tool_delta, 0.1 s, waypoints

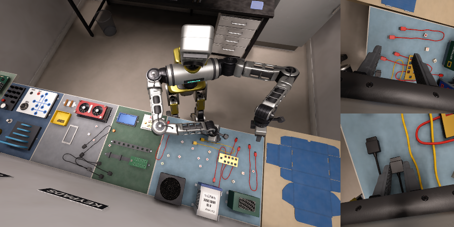R 269 1069 209, 42 90 -14, -32 0 -95, 23. L 449 882 191, 26 92 -30, -30 -22 -93, 59. Base. Camera 1935, -5 94 34, 100 5 0

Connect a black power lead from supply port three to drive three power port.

R501520458494500512477 L499501500500500502500 B500500500
